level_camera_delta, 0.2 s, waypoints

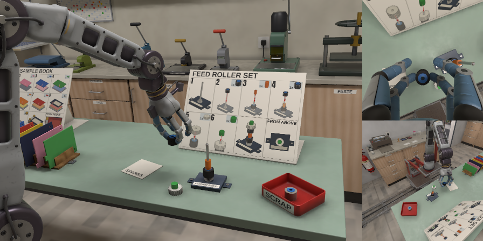R -47 411 976, 25 93 26, 71 0 -70, 43, tips 19 -30 146, 18 30 146, -18 21 147, -18 -21 147. Camera 552, -3 35 93, 100 8 0

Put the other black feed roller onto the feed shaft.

R529463482500507500499t500500500i500500500m500482494r500516494
